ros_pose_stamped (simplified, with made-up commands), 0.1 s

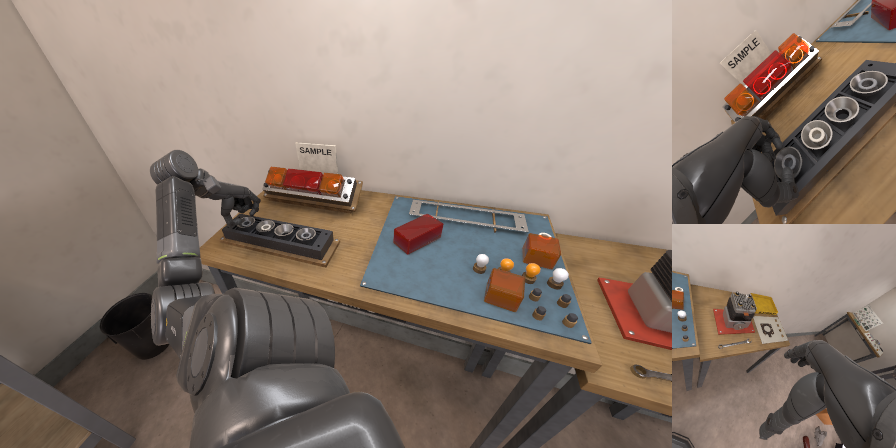R 431 -57 338, 0 0 -100, 100 0 0, 96, tips 15 -12 123, 21 106 124, 4 106 125, -13 107 122, -28 104 102. L 21 755 52, 5 -7 -100, -84 -54 0, 17, tips 17 -24 107, 17 -69 108, 6 -43 74, -10 -41 66, -22 -39 59. Base. Head 69 36. Camera 62 85 485, 25 76 -61, 93 -36 -7
right_pose: {position: {x: 0.4307, y: -0.0572, z: 0.3376}, orientation: {x: 0.707, y: 0.707, z: -0.001, w: 0.001}}
right_gripper: {position: 0.0960}
right_thumb: {thumb_x: 0.0149, thumb_y: -0.0120, thumb_z: 0.1231}
right_index: {index_x: 0.0211, index_y: 0.1056, index_z: 0.1242}
right_middle: {middle_x: 0.0040, middle_y: 0.1063, middle_z: 0.1253}
right_ring: {ring_x: -0.0125, ring_y: 0.1067, ring_z: 0.1216}
right_little: {little_x: -0.0281, little_y: 0.1043, little_z: 0.1022}
left_pose: {position: {x: 0.0207, y: 0.7547, z: 0.0516}, orientation: {x: 0.876, y: -0.481, z: 0.037, w: 0.018}}
left_gripper: {position: 0.0170}
left_thumb: {thumb_x: 0.0169, thumb_y: -0.0243, thumb_z: 0.1067}
left_index: {index_x: 0.0172, index_y: -0.0693, index_z: 0.1081}
left_middle: {middle_x: 0.0064, middle_y: -0.0433, middle_z: 0.0741}
left_ring: {ring_x: -0.0101, ring_y: -0.0406, ring_z: 0.0658}
left_little: {little_x: -0.0217, little_y: -0.0395, little_z: 0.0593}
base: {forward: 0.0000, left: 0.0000, turn_left: 0.000}
head: {pan: 1.201, tilt: 0.621}

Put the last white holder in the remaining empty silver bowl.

right_pose: {position: {x: 0.4308, y: -0.0573, z: 0.3376}, orientation: {x: 0.707, y: 0.707, z: -0.001, w: 0.001}}
left_pose: {position: {x: 0.0495, y: 0.7392, z: 0.0652}, orientation: {x: 0.871, y: -0.490, z: 0.038, w: 0.018}}
left_gripper: {position: 0.0197}
left_thumb: {thumb_x: 0.0170, thumb_y: -0.0223, thumb_z: 0.1067}
left_index: {index_x: 0.0172, index_y: -0.0713, index_z: 0.1081}
left_middle: {middle_x: 0.0064, middle_y: -0.0434, middle_z: 0.0736}
left_ring: {ring_x: -0.0101, ring_y: -0.0406, ring_z: 0.0660}
left_little: {little_x: -0.0212, little_y: -0.0395, little_z: 0.0589}
